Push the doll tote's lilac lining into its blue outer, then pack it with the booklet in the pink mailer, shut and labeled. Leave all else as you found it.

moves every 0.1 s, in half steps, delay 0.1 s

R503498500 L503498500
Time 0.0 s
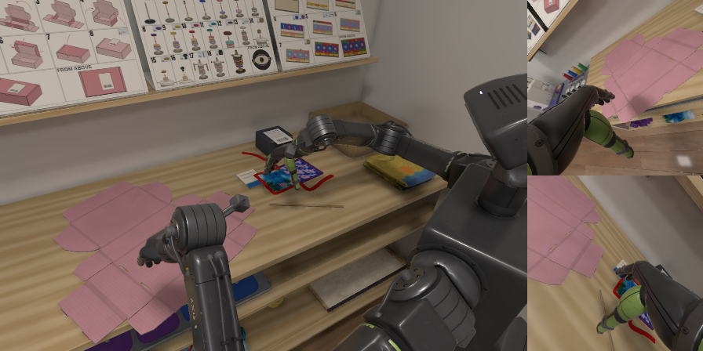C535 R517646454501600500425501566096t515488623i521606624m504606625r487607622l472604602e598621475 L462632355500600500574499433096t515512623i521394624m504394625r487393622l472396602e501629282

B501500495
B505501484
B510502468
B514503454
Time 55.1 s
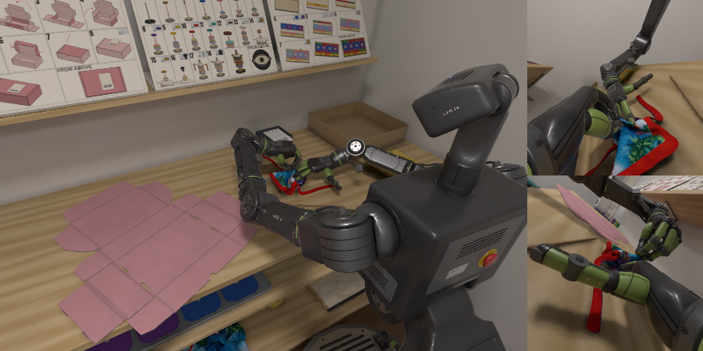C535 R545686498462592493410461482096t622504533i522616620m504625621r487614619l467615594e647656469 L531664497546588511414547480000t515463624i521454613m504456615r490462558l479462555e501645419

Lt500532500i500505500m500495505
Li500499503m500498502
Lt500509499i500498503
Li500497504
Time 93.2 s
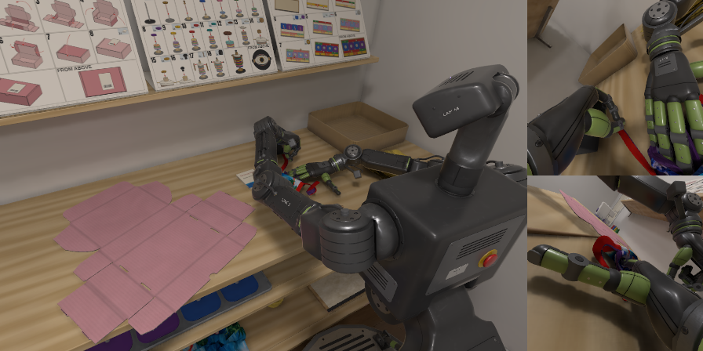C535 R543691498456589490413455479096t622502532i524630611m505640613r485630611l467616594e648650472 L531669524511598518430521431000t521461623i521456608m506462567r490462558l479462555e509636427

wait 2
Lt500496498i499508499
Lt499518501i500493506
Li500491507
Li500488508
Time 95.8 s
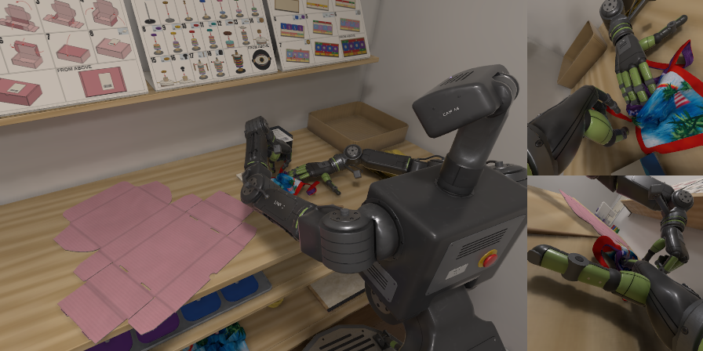C535 R543691498456589490413455479096t622502532i524630611m505640613r485630611l467616594e648650472 L518674511494599511415500448016t521480624i521435625m506462567r490462558l479462555e501637423

L500512497
hold
hold
hold
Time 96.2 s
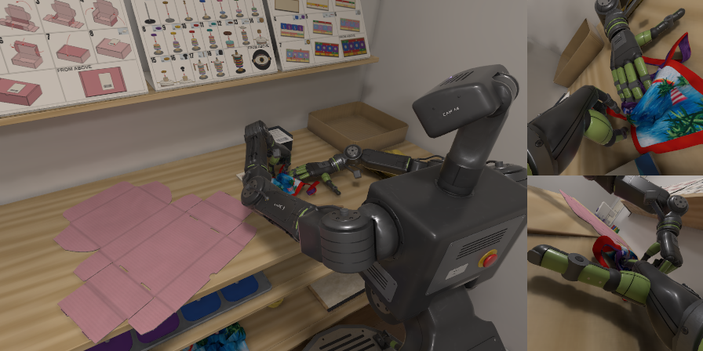C535 R543691498456589490413455479096t622502532i524630611m505640613r485630611l467616594e648650472 L518677511494599510415500448016t521480624i521435625m506462567r490462558l479462555e502638423

Lt500486500i501508500
Lt500476498
Lt501475497i500509500
Lt501484497i499509498
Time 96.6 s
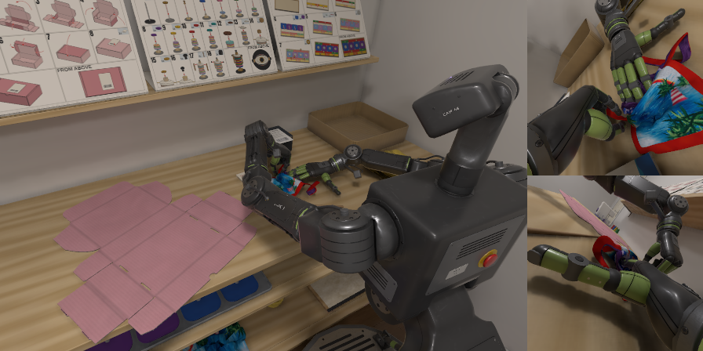C535 R543691498456589490413455479096t622502532i524630611m505641613r485630611l467616594e648650472 L518677511494599511415500448000t521459623i521443626m506462567r490462558l479462555e502638423

Li499506498
Li499508497
Li500506498
Li500505498
hold
Li499508497
Li500507498
Li500506498
hold
L498494501502498499500i499511496
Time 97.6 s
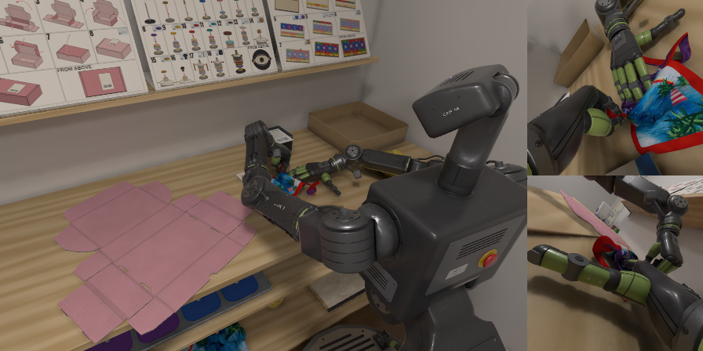C535 R543691498456589490413455479096t622502532i524630611m505640613r485630611l467616594e648650472 L518677511494599511415500448000t521457623i522443626m506462567r490462558l479462555e502638423

L500490506i499508497
L501484510503496495500i499506498
L503480513505492493500i499505498
L504478517505490491500
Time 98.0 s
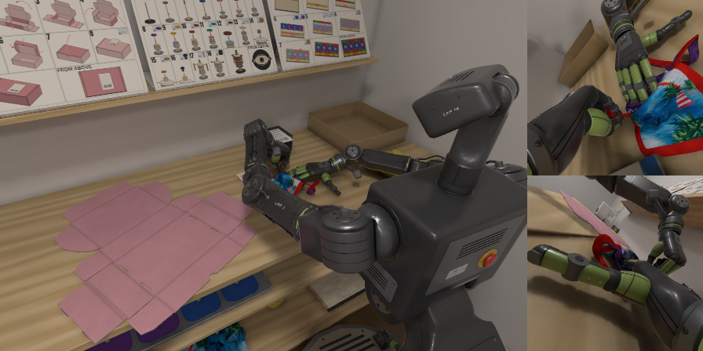C535 R543691498456589490413455479096t622502532i523630611m504641613r485630611l467616594e648650472 L518675513497599512417504445000t521457623i521443626m506462567r490462558l479462555e502637423

L510478521505490491500
L514482520505490491500
L518484519505488491500
L521488516504488489500
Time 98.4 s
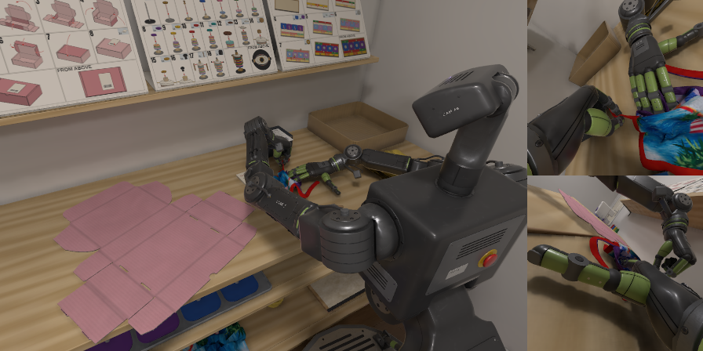C535 R543691498456589490413455480096t622502532i523629611m504641613r484630611l467616594e648650473 L521671518502599515421511440000t521458623i521443626m506462567r490462558l479462555e503636425

L523488515504488489500
L525492511502488490500
L525494505502490490500
L520494502502494493500
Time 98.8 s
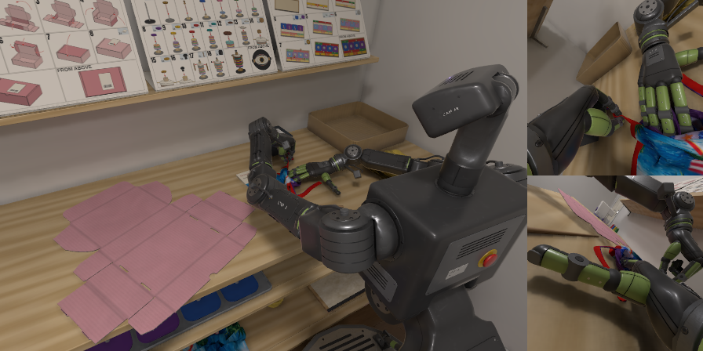C535 R543691498456589490413455480096t622502532i523629612m504641613r484630610l467616594e648650472 L527670521509598518429519433000t521459624i521444625m506462567r490462558l479462555e505639425

L514494501502496496500
hold
L503498500500498497500
hold
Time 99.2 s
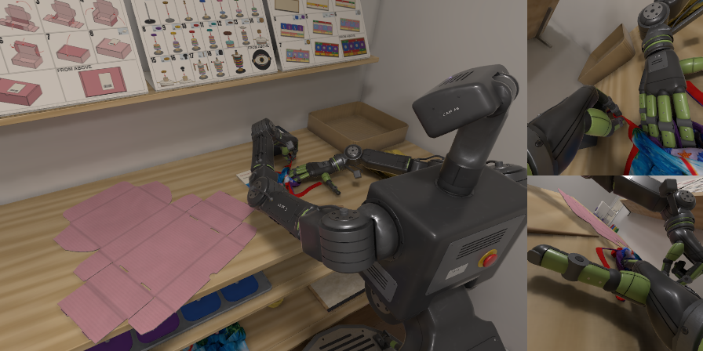C535 R543691498456589490413455480096t622502532i523629612m504640614r484630610l467616594e648650472 L529670521511598518430521431000t521459624i521444625m506462567r490462558l479462555e506640424

L500498497500500500500
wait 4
Rt499498505
Rt500504509
Rt500514512
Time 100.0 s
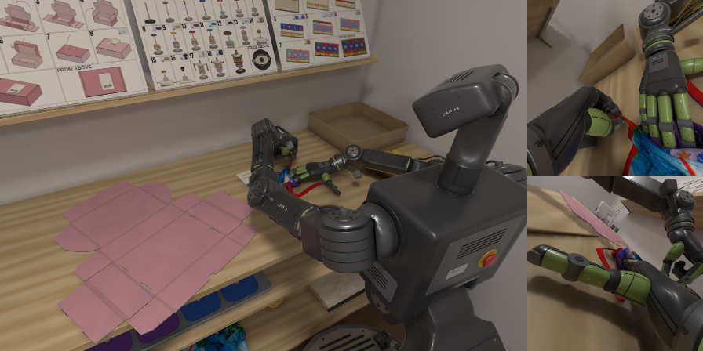C535 R543691498456589490413455480096t622501533i523629612m504640614r484630610l467616594e648650472 L529670521511598518431521431000t521459624i521444625m506462567r490462558l479462555e506640424

Rt499519511
Rt497524511
Rt491533515
Rt487535516
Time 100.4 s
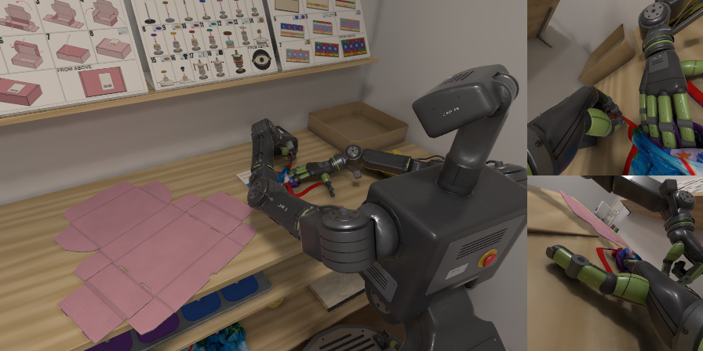C535 R543691498456589490413455480095t620525550i523629612m504640614r484630610l467616594e648650472 L529670521511598518431521431000t521459624i521444625m506462567r490462558l479462555e506640424

Rt481534515
Rt479530511
Rt483520506
Rt489512503
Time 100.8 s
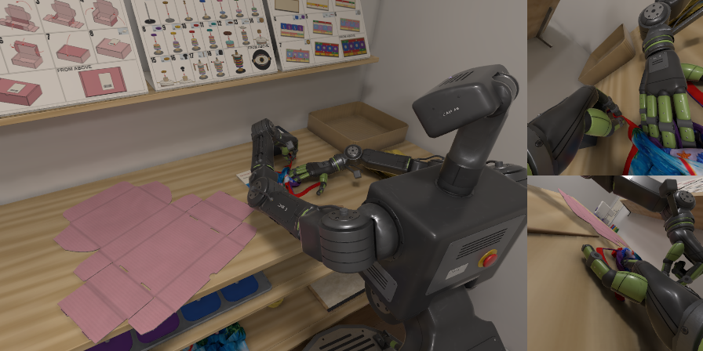C535 R543691498456589490413455480057t602563567i523629612m504640614r484630610l467616594e648650472 L529670521511598518431521431000t521459624i521444625m506462567r490462558l479462555e506640424

Rt494504502
Rt495498507
Rt499500501
Rt500499501
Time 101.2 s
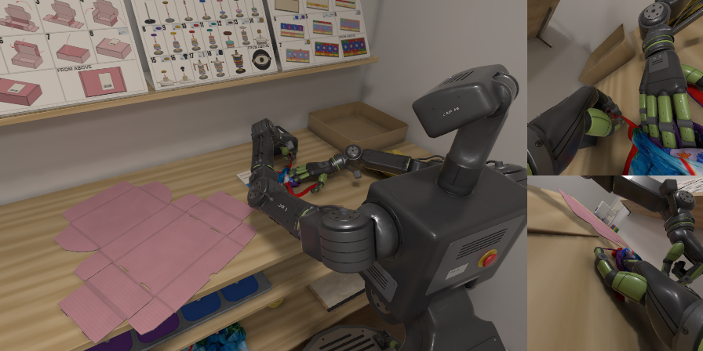C535 R543691498456589490413455480046t590573572i523629612m504640614r484630610l467616594e648650472 L529670521511598518431521431000t521459624i521444625m506462567r490462558l479462555e506640424

Rt500500501
Rt499500501
Rt499500501
Rt499499501
hold
Rt500499501
Rt499500501
Rt499500501
